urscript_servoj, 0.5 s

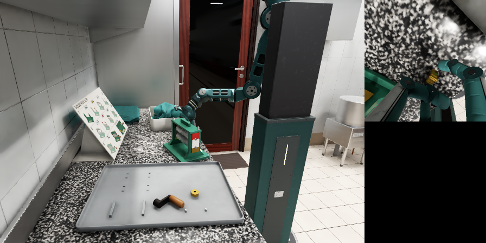R joints -61 3 83 41 -50 123, 209 390 865, -4 20 -98, 20 -96 -21, 49, tips 0 29 106, 31 18 152, -30 17 152. Torso joints 832. Base. Camera -971 631 1358, 93 -18 -33, -19 -98 1
servoj([-1.0672, 0.0598, 1.4461, 0.7235, -0.8772, 2.1445])
rq_move(170)
set_thumb([0.000, 0.029, 0.106])
set_index([0.031, 0.018, 0.152])
set_middle([-0.030, 0.017, 0.152])
set_torso([0.832])
set_base([0.000, 0.000, 0.0000])

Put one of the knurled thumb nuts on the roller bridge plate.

servoj([-1.2156, 0.2779, 1.2411, 0.3033, -1.0829, 2.5023])
rq_move(169)
set_index([0.031, 0.018, 0.153])
set_middle([-0.030, 0.017, 0.153])
set_base([0.000, 0.000, -0.0001])
